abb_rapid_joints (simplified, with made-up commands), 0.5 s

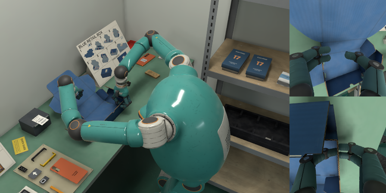R joints 89 71 -80 129 -100 76 91, 378 -184 52, 4 2 -100, -98 19 -4, 0, tips 0 -8 128, 12 8 129, -12 7 130. L joints 91 26 -53 68 -102 76 -50, 596 -66 116, 13 -41 -90, -28 -89 36, 32, tips 0 25 130, 12 -24 130, -12 -24 131. Torso joints 444. Base. Camera -188 1023 1201, 26 -73 -63, -95 -33 -1
T_ROB_R: MoveAbsJ [88.9,70.5,-79.6,129.3,-99.8,76.1,90.9], v10, fine, tool0;
T_ROB_R: g_MoveTo 0.0;
T_ROB_R: Set_thumb [0.0,-7.7,127.7];
T_ROB_R: Set_index [11.5,7.6,128.6];
T_ROB_R: Set_middle [-11.5,7.4,129.6];
T_ROB_L: MoveAbsJ [90.7,26.2,-52.7,68.1,-102.5,76.3,-49.8], v10, fine, tool0;
T_ROB_L: g_MoveTo 31.7;
T_ROB_L: Set_thumb [0.0,24.8,129.6];
T_ROB_L: Set_index [11.5,-23.9,130.4];
T_ROB_L: Set_middle [-11.5,-24.1,130.6];
Set_torso [444.1];
Set_base [0.0,0.0,0.0];

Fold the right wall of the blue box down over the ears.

T_ROB_R: MoveAbsJ [88.7,70.3,-79.8,129.0,-100.0,76.0,90.8], v10, fine, tool0;
T_ROB_R: Set_thumb [0.0,2.4,120.4];
T_ROB_R: Set_index [11.5,-0.3,125.8];
T_ROB_R: Set_middle [-11.5,-2.7,124.7];
T_ROB_L: MoveAbsJ [90.0,24.4,-53.7,64.0,-103.8,73.3,-52.3], v60, fine, tool0;
T_ROB_L: Set_thumb [0.0,25.6,129.5];
T_ROB_L: Set_index [11.5,-23.5,130.1];
T_ROB_L: Set_middle [-11.5,-23.8,130.5];
